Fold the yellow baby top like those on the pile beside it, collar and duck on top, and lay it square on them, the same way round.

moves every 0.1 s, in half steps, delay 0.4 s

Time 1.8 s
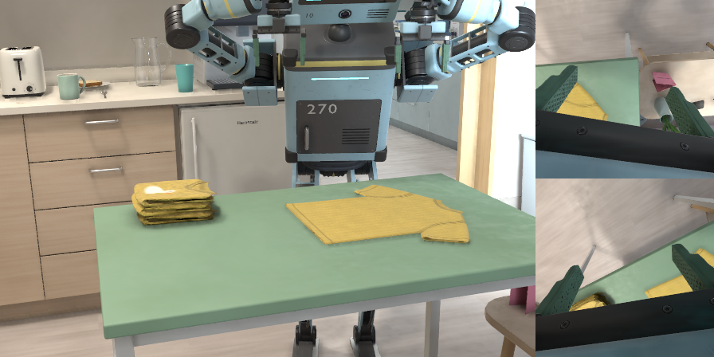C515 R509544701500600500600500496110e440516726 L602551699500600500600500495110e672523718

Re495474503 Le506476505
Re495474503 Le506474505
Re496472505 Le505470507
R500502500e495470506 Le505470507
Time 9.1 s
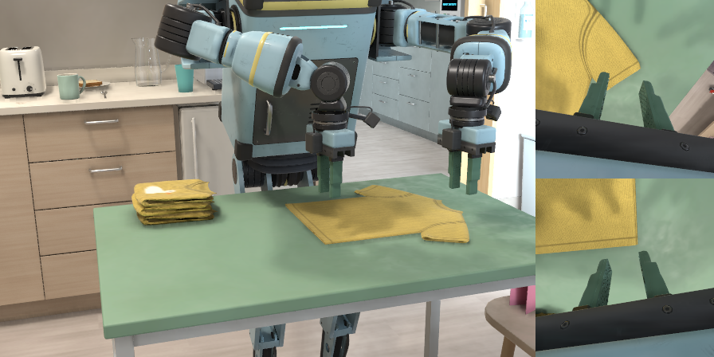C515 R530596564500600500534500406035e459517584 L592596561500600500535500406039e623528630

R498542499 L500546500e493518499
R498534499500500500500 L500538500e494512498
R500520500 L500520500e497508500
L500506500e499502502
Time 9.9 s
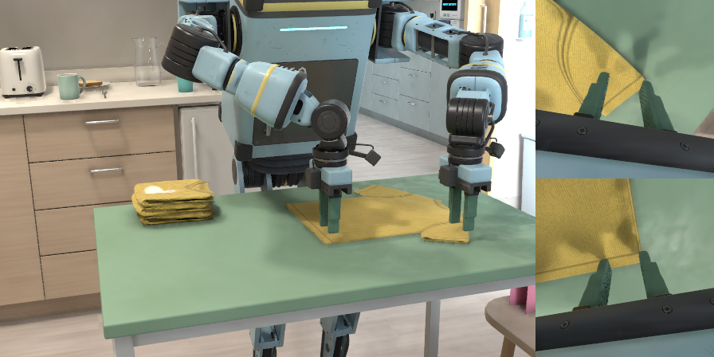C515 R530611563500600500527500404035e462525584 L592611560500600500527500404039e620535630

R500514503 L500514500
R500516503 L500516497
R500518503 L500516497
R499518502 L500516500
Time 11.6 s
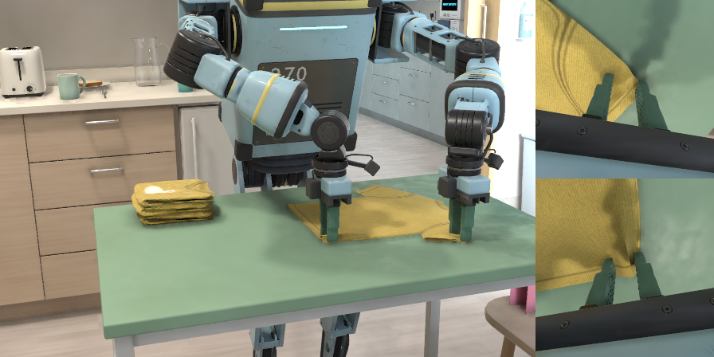C515 R529617565500600500527500404022e462529585 L591617561499600500527500404025e618539630

R498506506 L499504507
R496508505500500500496 L499504507500500500495
R496508507
R498508506502500501495 L499504504502500501495
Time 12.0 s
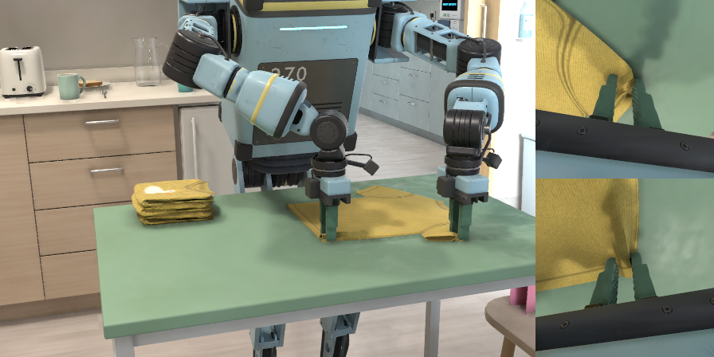C515 R529617566500600500527500404014e462528585 L591617562500600500527500404016e620538630

R496508505502500501495 L498504506502500501495
R496508505 L501504506
hold
L500504503
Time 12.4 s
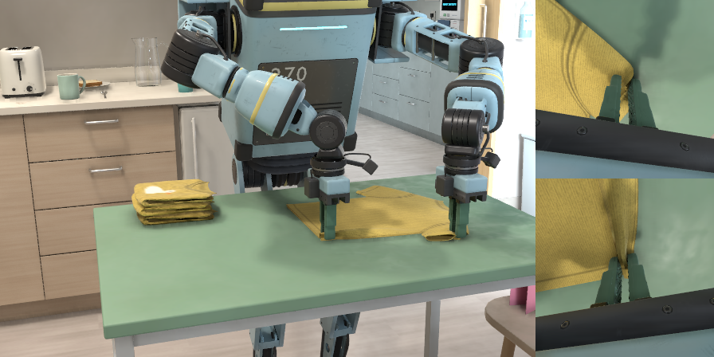C515 R529617567500600500527500404005e461528585 L591617563500600499527500404005e621538631

R497508503499500502490
L500504500501500498500
R497508500502500501500
hold
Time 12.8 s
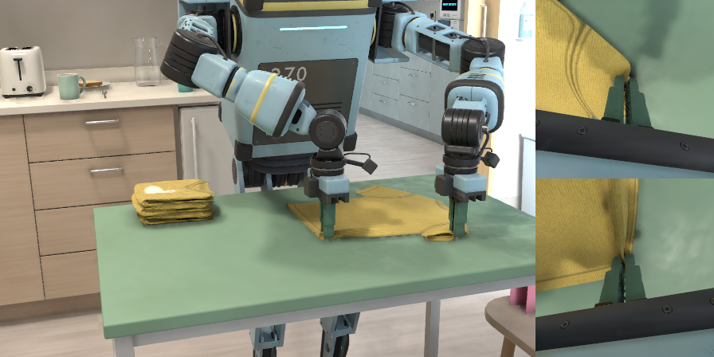C515 R529617567500600500527500404004e461528585 L591617564499600500527500404004e621538631

hold
hold
R497506503497500500500e500494500 L500496503497500500500
R497502503496500499500e498490499 L499490504496500499500
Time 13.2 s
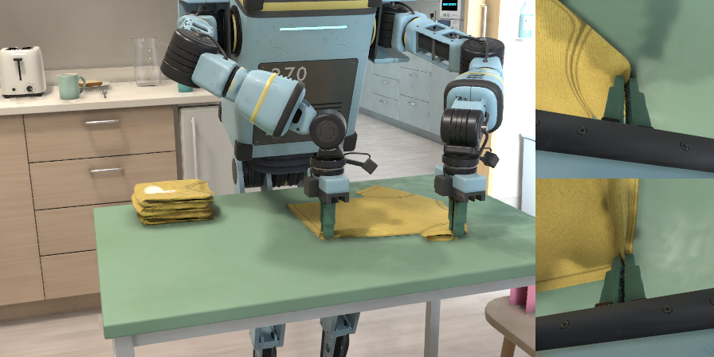C515 R529617567500600500527500404003e461528585 L590617564500600500527500404004e621538631

R497500503494500498500 L499482504494500498500
R499498502491500498500 L498478506491500498500
R497496503491500498500 L498474509490500497500
R499494504491500498500 L497474513490500497500
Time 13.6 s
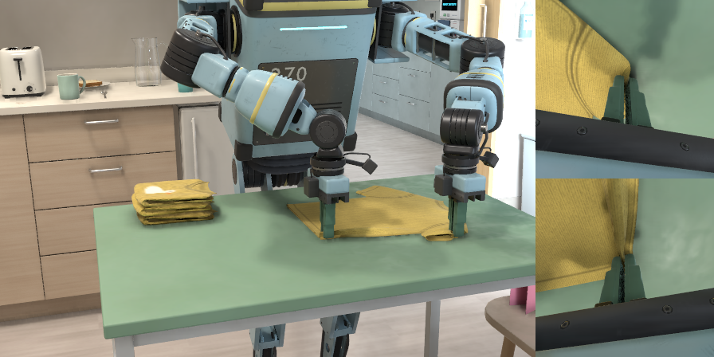C515 R529617568500600498527498404003e461527584 L590617564500600499527499404004e623537632

R499492504490500497500 L496472515490500497500
R499490504487500497500 L495472519490500497500e526474516
R497492503487500497500 L494472523490500497500
R498492506487500497500 L493472528487500497500
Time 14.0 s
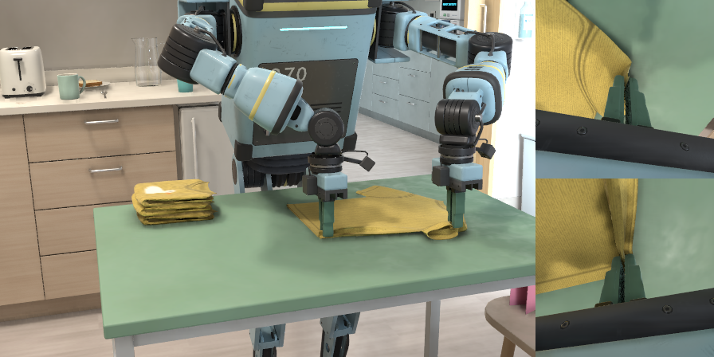C515 R528616568502600492527492404003e459525584 L590612566502600492527492404004e628534635

R498494509487500497500 L489476532487500497500
R498492509485500496500 L489476535485500496500
R496494507485500496500 L489480538487500494500
R497494510485500496500 L488482539487500494500
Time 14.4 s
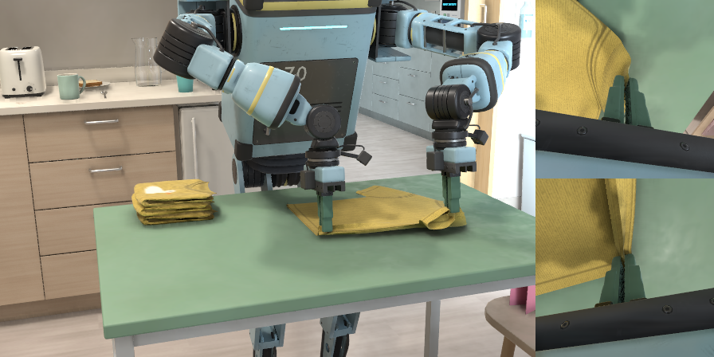C515 R528614569504598483527483405003e458523584 L589605570504599484527483405004e634529638

R498494512485500496500 L486486543485500496500
R498496512485500496500 L486492545485500496500
R497498510485500496500 L486498545487500497500e514498514
R495500512485500496500 L487502544485500496500
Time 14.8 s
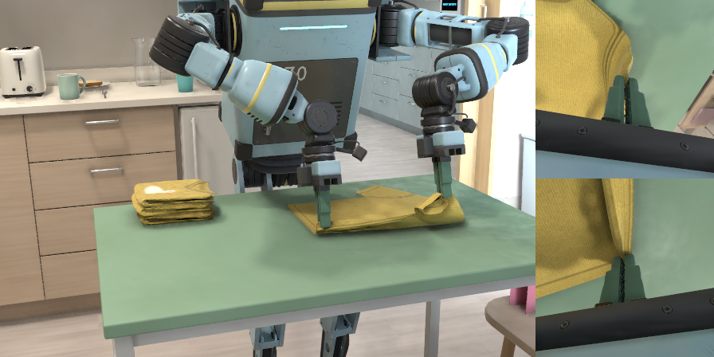C515 R528612571507596473526472408003e456522584 L587600578507596473526472408004e640526643

R497500510485500496500e503502500 L487506544487500494500
R497500510485500496500 L488510542487500494500
R498500509484498497500 L489514538485500496500
R497504510485498496500 L489518535485500496500
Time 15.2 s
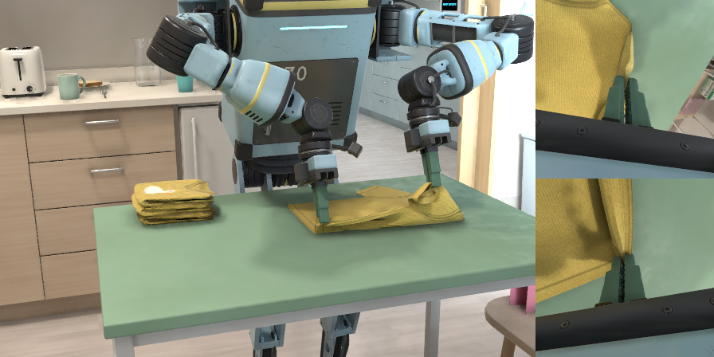C515 R527611574510592462525461411003e455522584 L584598588510592462525461411004e643526647

R498504509485500496500 L490520534487500497500
R498504506487500497500 L491520529487500497500
R501504506487500497500 L492524525488500495500
R501504506487500497500 L493524521488500495500
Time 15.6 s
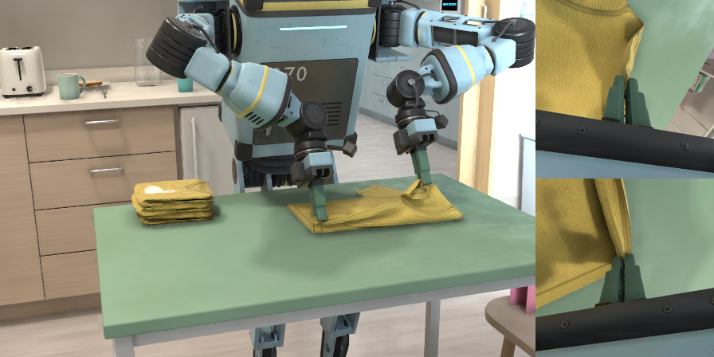C515 R526611576513587453524451416003e455524584 L581601597513587452523451416004e644531648

R499504504490500497500 L496524517490500497500
R499504504490500497500 L497522513490500497500e491522498
R499504504490500497500 L497522510490500497500e490518497
R500504503491500498500 L496520507491500498500
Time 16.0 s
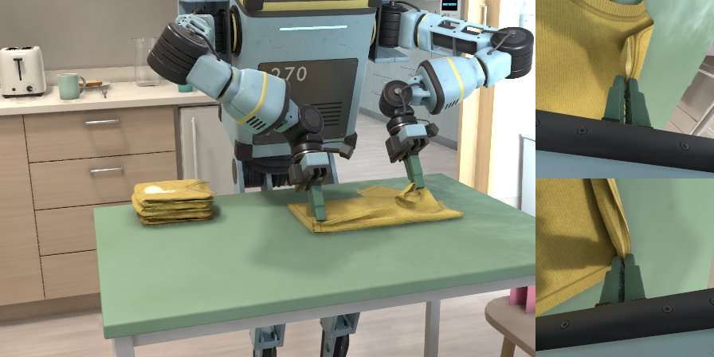C515 R526612577515582444522442421003e456527585 L579605603515582444522442421004e643537649

R500502500491500498500 L498516506494500498500
R499504502494500498500 L501516506494500498500
hold
hold
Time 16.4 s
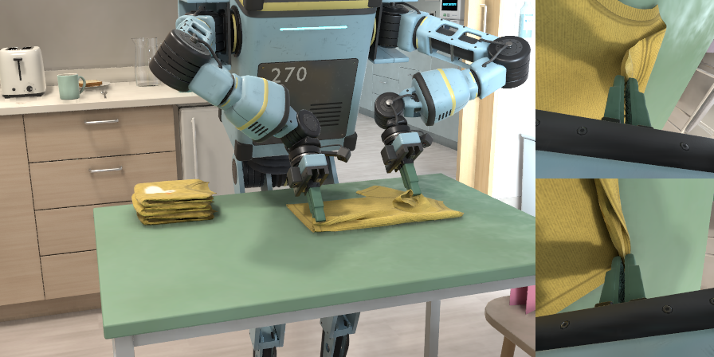C515 R526613578517577438521436426003e457529585 L579610606517577438521436426004e642541649

hold
hold
hold
hold
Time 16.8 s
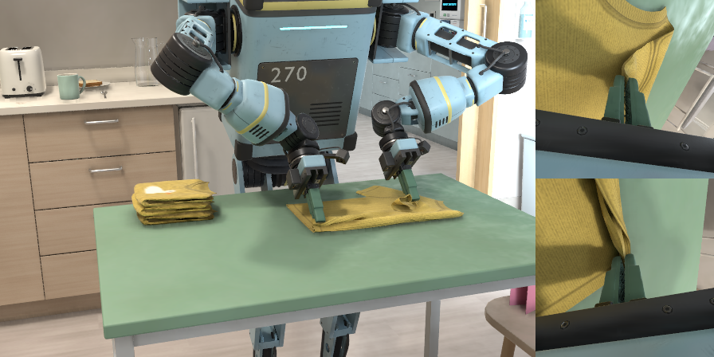C515 R526613578518575436520433428003e457531585 L578612607517574435520433428004e641544649

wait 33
R501498496499500502510 L500498497500500500509
R502496494499500502517 L501496496500500500516
R502494494 L502494494
R501494493500500500508 L502494494500498500509
R501492493 L501494493
R501494493 L501494493500500500500
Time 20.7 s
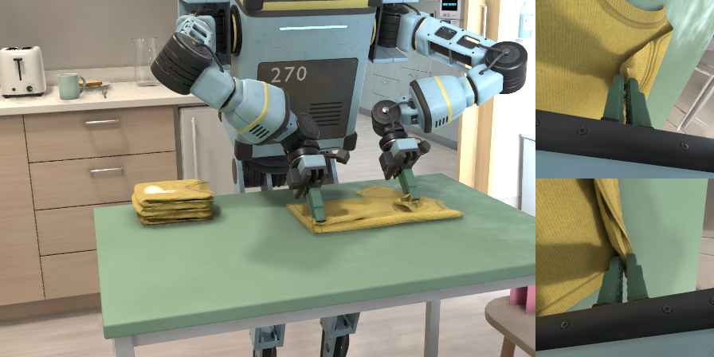C515 R526613577517574436520433428020e457530585 L579612606517574435520433428019e641543649

R501496496 L501496496
L501498498
hold
hold
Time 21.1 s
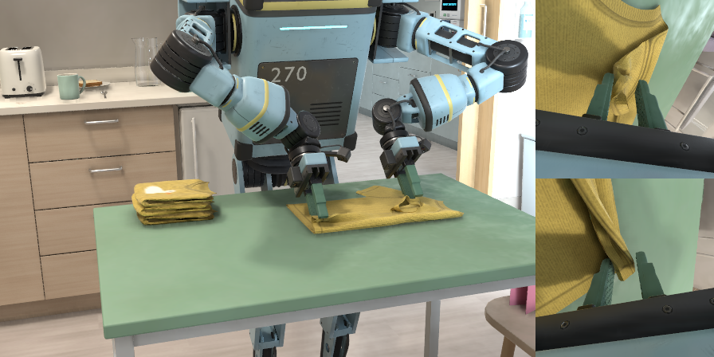C515 R526611576517574436520433428028e457529585 L579611605518574436520433429028e641542649

hold
R498500509 L498500509503500500500
R495498519503500500500 L494498516506500502500
R494498526e501496498 L493498521509500502500
R491496529504500501500 L494496523509500502500
R492496532504500501500 L491496529510500503500
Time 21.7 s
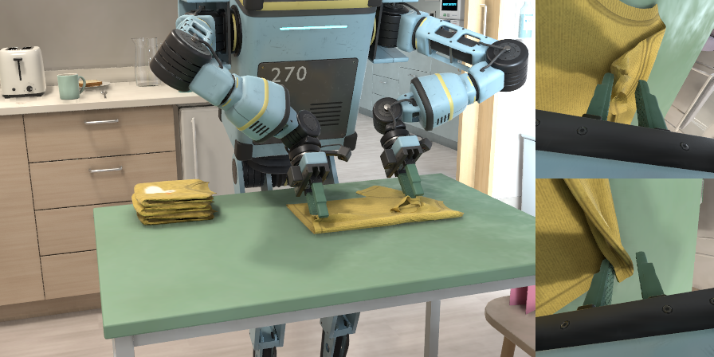C515 R526611576517574435520433428028e457529585 L579610605518574436520433428028e642542649

R490494534504500501500 L490496531512500505500
R489496538506500502500 L489496532515500504500e501492498
R489494538509500502500 L490496534515500504500e503490497
R491492536515500504500 L489496535519500505500
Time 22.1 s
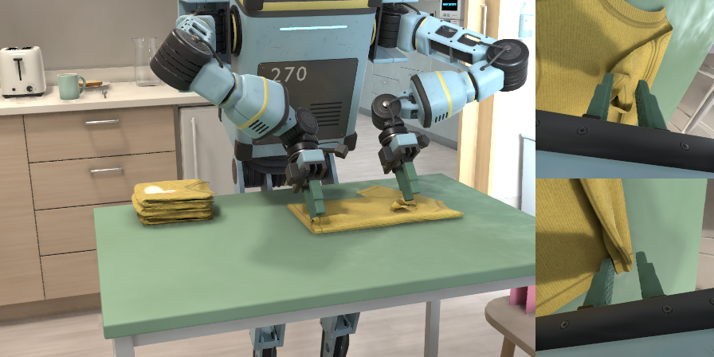C515 R525610582517576438521435427028e456529585 L578610610516579440521438424028e642542649

R490492534522502508500 L492496535525500508500
R492490532525502508500 L492494532526500509500
R492490532526500506500e490476500 L492494532528500507500
R490490531526500506500 L490494534528500507500
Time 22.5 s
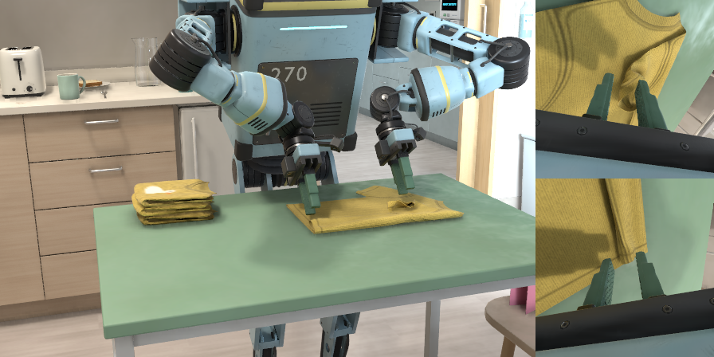C515 R522609590516580442522440423028e456528585 L576609617514585449523448418028e643540649

R492490532528500507500 L492496535526500509500
R492492532526500509500 L491498536526500509500
R492496532525500508500 L491498536526500509500
R492502532522500505500 L491500539521500507500
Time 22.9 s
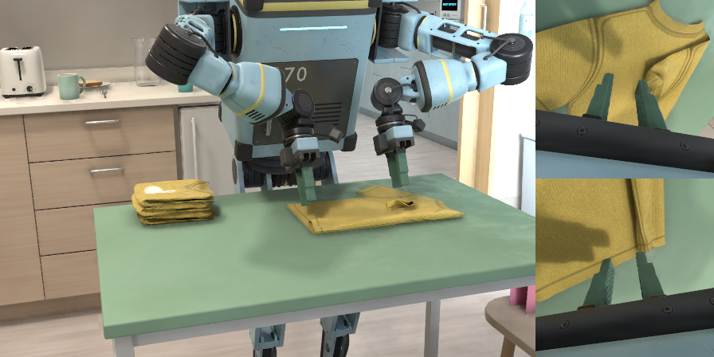C515 R520607597512590457524456414028e453524585 L574607624509594467525466409028e644537650

R490506534519500505500 L490504541513500503500e500500500
R490508534519500505500 L490508541509500502500
R492510532517500504500 L490510541509500502500
R493514531515500504500 L490512541509500502500
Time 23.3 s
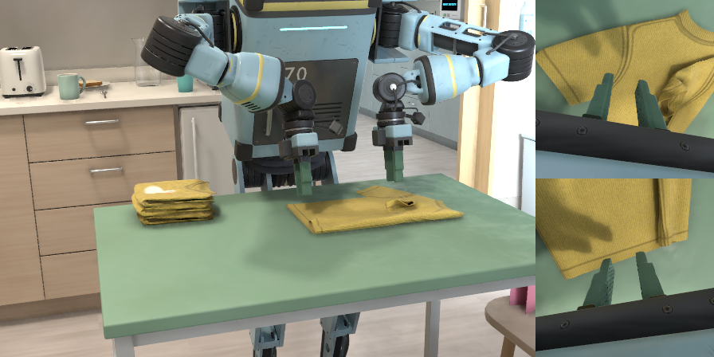C515 R519605604507597475526474407028e451522585 L572607632503599486527486405028e646537651

R493514528515500504500 L489510538509500502500
R492514525513500503500e504506501 L492510535507500504500
R493514521510500503500 L492510532506500502500
R496512517510500503500 L493510528504500501500
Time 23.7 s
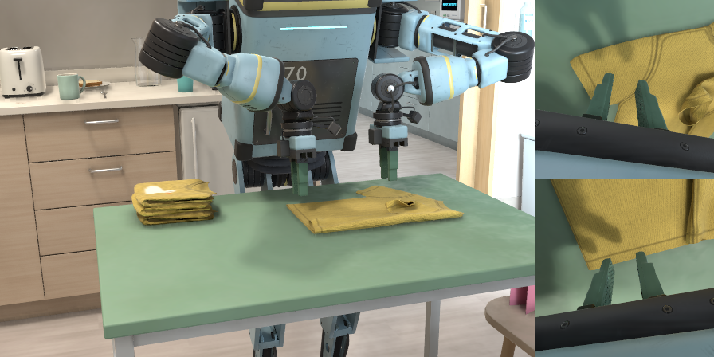C515 R517607611503599488527488405028e451524585 L570609641502600494527493404028e645539652

R497510516507500504500 L493508521504500501500
R498506509 L497504513
hold
hold
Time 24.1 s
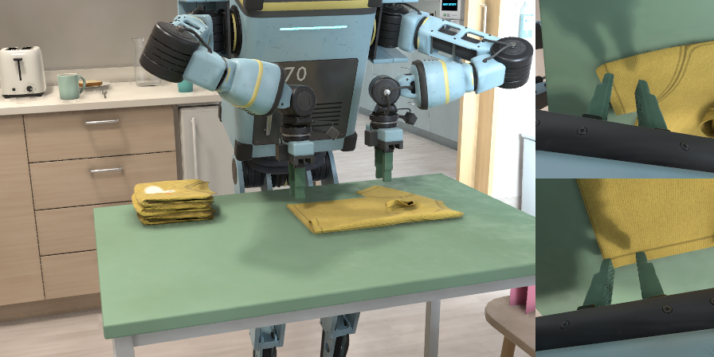C515 R515610616501600497527497404028e451526585 L568611649500600498527498404028e644542652

hold
L503496487
L508494475
L511492468
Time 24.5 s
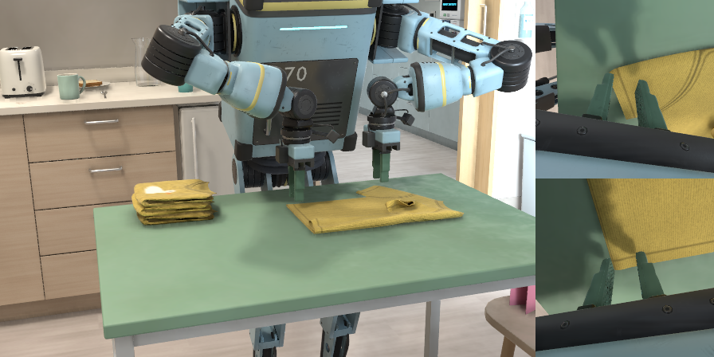C515 R515611618500600499527500404028e452526585 L568611651500600500527500404028e644543652

L513490462
L514488455
L516488449e505472497
L517488444
